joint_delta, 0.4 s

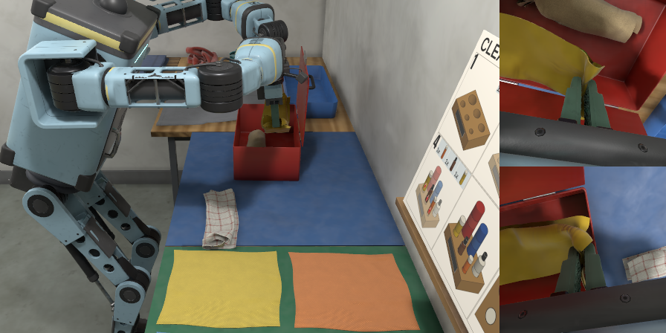R joints 115 11 -91 84 -94 88 -106, 524 3 188, 10 0 -100, 0 -100 0, 7. L joints 125 38 -105 98 -85 79 -120, 533 185 189, 7 -1 -100, -2 100 -1, 6. Torso joints 434. Base. Camera 460 -1313 769, -1 87 -48, 100 1 0

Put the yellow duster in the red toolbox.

R479398483380476478473497 L479559482494466474448501 B500500500
